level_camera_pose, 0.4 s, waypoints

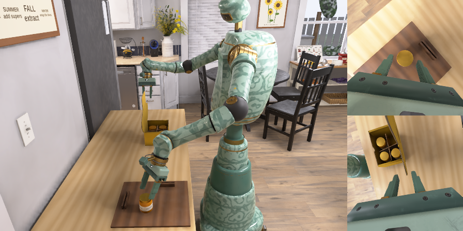R -188 505 1511, -2 93 -38, -100 -1 3, 34. L -121 641 751, -36 90 -25, -57 0 82, 63. Base. Camera 1597, -1 39 92, 100 3 0
R453626628498593462400499503034 L470660438464590475443500582063 B500500500

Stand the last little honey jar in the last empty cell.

L468666436463589475443500582063
